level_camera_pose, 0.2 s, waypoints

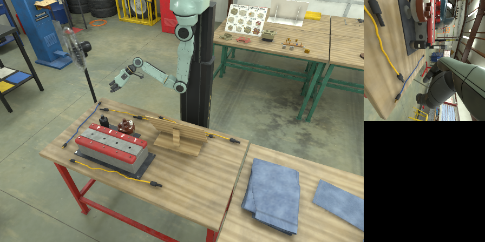R -511 1021 1477, -74 65 19, -26 -1 -97, 23, tips 20 27 148, 20 85 150, 8 53 89, -13 48 79. Base. Camera 1186, -1 67 74, 100 2 0
R372755619426565519474499403023t500500500i500500500m500500500r500500500 B500500500

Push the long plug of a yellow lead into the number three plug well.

R370766609426565518475499403023
